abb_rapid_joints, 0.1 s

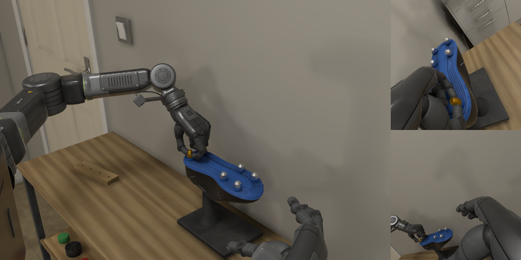R joints 38 38 -15 108 -76 53 -147, 462 -98 356, -21 95 -22, 93 27 25, 96, tips 15 -12 123, 21 106 124, 4 106 125, -13 107 122, -28 104 102. L joints 98 76 -95 83 121 -69 -55, 465 420 204, -1 0 -100, -53 85 0, 4, tips 18 -33 106, 18 -60 107, 6 -43 69, -10 -40 61, -21 -40 56. Torso joints 303. Base. Camera 246 -622 785, 20 88 -43, 97 -24 -6
T_ROB_R: MoveAbsJ [37.6,37.8,-14.6,108.3,-76.5,52.8,-146.6], vmax, fine, tool0;
T_ROB_R: g_MoveTo 96.0;
T_ROB_R: Set_thumb [15.0,-12.0,123.1];
T_ROB_R: Set_index [21.1,105.7,124.2];
T_ROB_R: Set_middle [4.0,106.3,125.3];
T_ROB_R: Set_ring [-12.5,106.7,121.6];
T_ROB_R: Set_little [-28.1,104.4,102.2];
T_ROB_L: MoveAbsJ [97.8,75.6,-94.5,83.2,121.2,-68.8,-55.4], vmax, fine, tool0;
T_ROB_L: g_MoveTo 3.5;
T_ROB_L: Set_thumb [18.3,-33.1,105.6];
T_ROB_L: Set_index [18.3,-59.9,106.9];
T_ROB_L: Set_middle [6.1,-43.4,68.8];
T_ROB_L: Set_ring [-9.6,-40.5,61.3];
T_ROB_L: Set_little [-20.8,-40.0,55.6];
Set_torso [303.2];
Set_base [0.0,0.0,0.0];

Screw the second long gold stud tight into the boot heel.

T_ROB_R: MoveAbsJ [37.8,37.9,-14.6,108.4,-76.5,52.9,-146.3], vmax, fine, tool0;
T_ROB_L: MoveAbsJ [97.9,68.5,-95.4,71.9,128.3,-82.6,-79.2], vmax, fine, tool0;
T_ROB_L: g_MoveTo 0.0;
T_ROB_L: Set_thumb [18.3,-40.6,102.2];
T_ROB_L: Set_index [19.7,-51.7,103.4];
T_ROB_L: Set_middle [6.1,-43.4,65.8];
T_ROB_L: Set_ring [-9.6,-40.5,58.3];
T_ROB_L: Set_little [-20.8,-40.0,53.6];
Set_torso [301.9];
